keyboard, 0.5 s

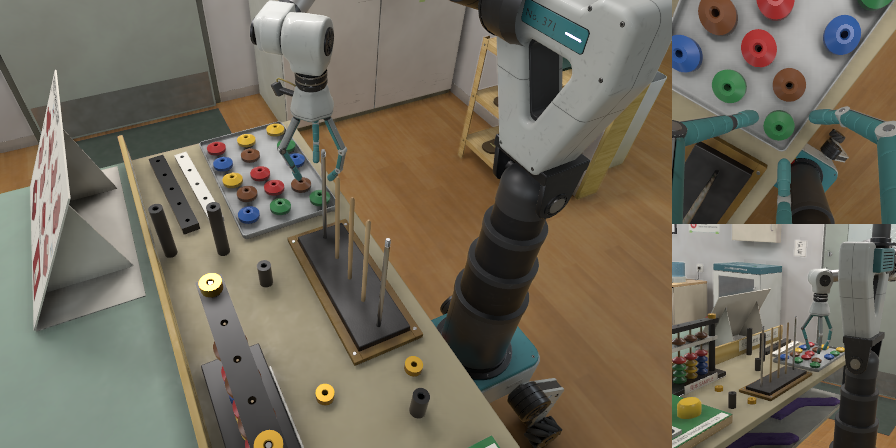R -44 680 831, 0 100 0, 88 0 48, 62, tips 0 -38 200, 32 19 200, -32 19 200. Base. Camera 765, 0 71 70, 100 0 0

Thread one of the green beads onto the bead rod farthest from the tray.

> d3 f12 s4 q2
